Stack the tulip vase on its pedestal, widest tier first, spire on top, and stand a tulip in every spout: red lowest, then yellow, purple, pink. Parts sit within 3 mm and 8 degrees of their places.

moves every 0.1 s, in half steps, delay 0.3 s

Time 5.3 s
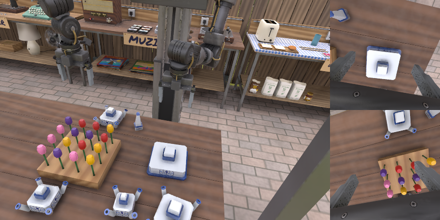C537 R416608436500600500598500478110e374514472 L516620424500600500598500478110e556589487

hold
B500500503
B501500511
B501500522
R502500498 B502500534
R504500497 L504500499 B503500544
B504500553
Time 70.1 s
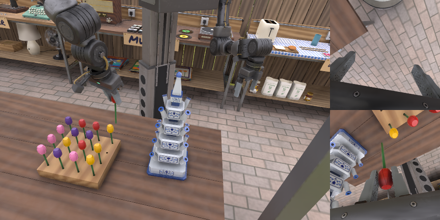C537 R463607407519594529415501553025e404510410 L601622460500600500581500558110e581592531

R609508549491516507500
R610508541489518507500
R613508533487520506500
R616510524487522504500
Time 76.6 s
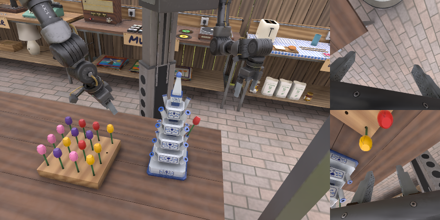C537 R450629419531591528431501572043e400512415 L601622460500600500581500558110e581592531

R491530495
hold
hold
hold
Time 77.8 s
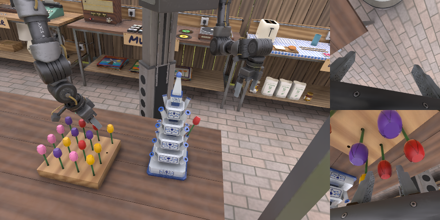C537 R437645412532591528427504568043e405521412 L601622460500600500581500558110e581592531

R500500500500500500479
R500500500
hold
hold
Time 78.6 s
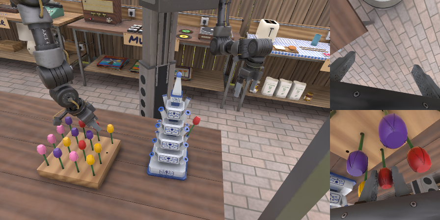C537 R437648412531591527427505568026e407523410 L601623460500600500581500558110e581592531

R498458502
R497432504
R499414504
R502398502
R506388499502502500500
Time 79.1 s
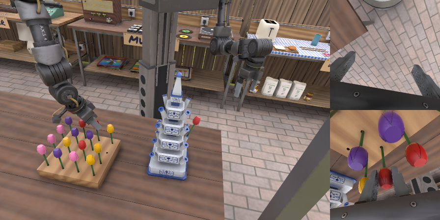C537 R437644412531591527427505568026e405520411 L601623460500600500581500558110e581592531

R518388488503506504500
R533396476507512507500
R556428457511518511500
R575464439512524514500
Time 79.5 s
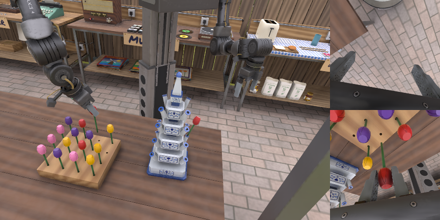C537 R437626413531591527427505568026e395507420 L601622460500600500581500558110e581592531

R588498427512526516500
R591518425512528516500
R590524427512530518500e593532420
R590524429510530517500e599528426
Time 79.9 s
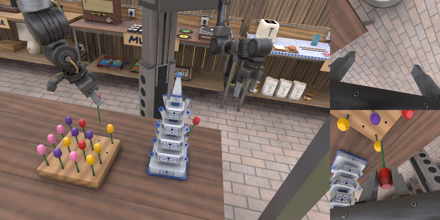C537 R446610405528592528435496576026e395505419 L600622460500600500581500558110e581592531

R592520430508532519500e606526429
R594520434508532519500
R596518434506534519500
R599516439506534519500
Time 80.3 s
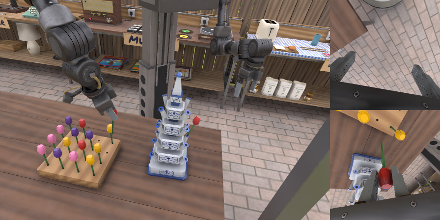C537 R463614390523592531453483586026e413512403 L601623460500600500581500558110e581592531

R602512445504536519500
R605508451502536518500
R608502458500536516500
R612498464500536516500
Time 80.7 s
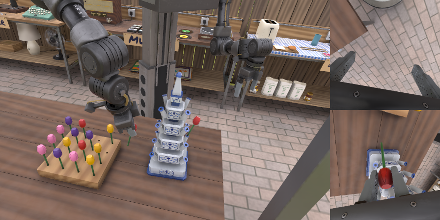C537 R482618377519593531476473593026e434517392 L601623460500600500581500558110e581592531

R613496471498534516500
R614494477498534514500
R617490483496534514500
R616488489496534512500
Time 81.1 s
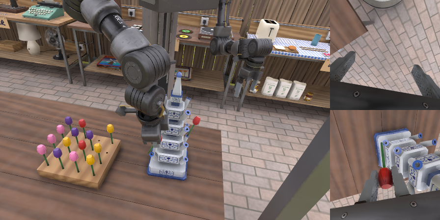C537 R503619368515595529503471596026e457521387 L601622460500600500581500558110e581592531

R603502498496530512500
R582518507497526510500
R547532512497518506500
R515534512
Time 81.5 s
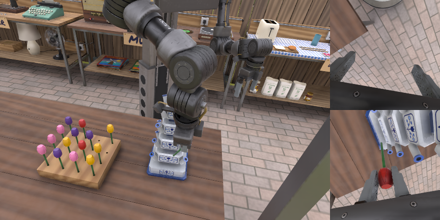C537 R526617364512596524528474592026e480523388 L601623460500600500581500558110e581592531

R495528509500502500500
R493514505
R498504502
hold
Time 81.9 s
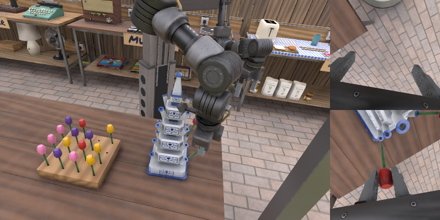C537 R537622365510597521541477588026e493527391 L601623460500600500581500558110e581592531

hold
hold
hold
hold
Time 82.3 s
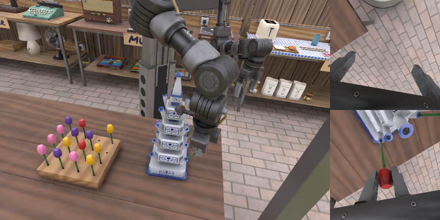C537 R536624366510597521541476588026e492528392 L601622460500600500581500558110e581592531

hold
hold
hold
R498502502
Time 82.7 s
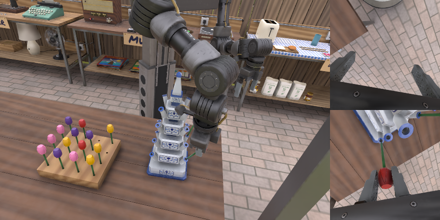C537 R536624366511597521541476588026e492528392 L601622460500600500581500558110e581592531

R498506502500500502500
R496508503
R497510504
R497512506
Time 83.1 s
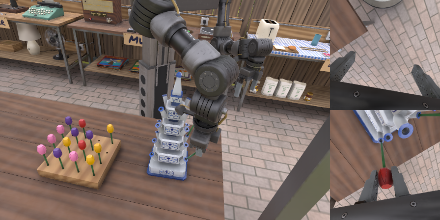C537 R536624366510597521541476588026e492529392 L601623460500600500581500558110e581592531

R497512506
R495510505
hold
R498500500502500500500
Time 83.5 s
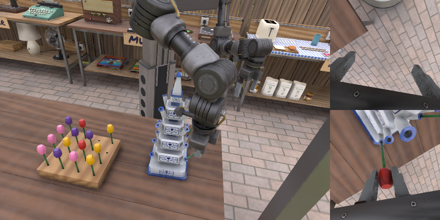C537 R536627367510597521541477588026e492530392 L601623460500600500581500558110e581592531

R500498500
hold
hold
R500500500
